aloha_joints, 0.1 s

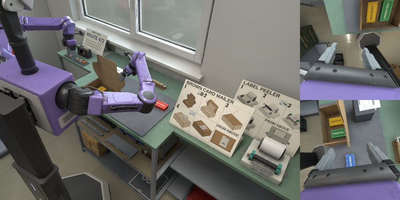R joints 65 44 116 90 69 84 -66, 577 -118 1025, 13 55 -83, 98 -18 3, 94. L joints 125 50 59 101 78 106 -16, 496 253 1107, -6 5 -100, -44 -90 -1, 74. Torso joints 825. Base. Camera -400 -815 1830, 67 36 -65, 48 -88 1
[2.179, 0.873, 1.024, 1.757, 1.355, 1.848, -0.283, 0.79, 1.137, 0.770, 2.033, 1.579, 1.198, 1.462, -1.145, 1.00, 0.825, 0.000, 0.000, 0.000]

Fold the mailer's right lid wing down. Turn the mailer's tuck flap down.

[2.037, 0.853, 1.117, 1.562, 1.498, 1.777, 0.089, 0.79, 1.087, 0.760, 2.062, 1.568, 1.255, 1.419, -1.146, 1.00, 0.825, 0.000, 0.000, 0.000]
